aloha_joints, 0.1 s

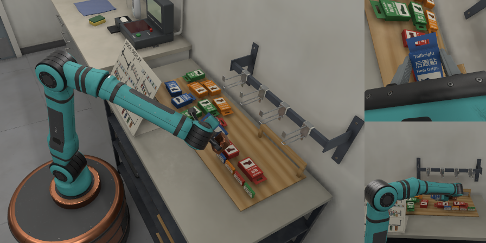R joints 63 6 103 59 80 16, 525 -489 149, 75 39 -53, 64 -27 72, 56. Base. Camera -208 -1056 1031, 51 51 -69, 72 -69 3
[1.096, 0.110, 1.791, 1.037, 1.394, 0.281, 0.51, 0.000, 0.000, 0.000]

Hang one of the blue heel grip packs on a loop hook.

[1.129, 0.095, 1.897, 1.442, 1.296, 0.457, 0.44, 0.000, 0.000, 0.000]
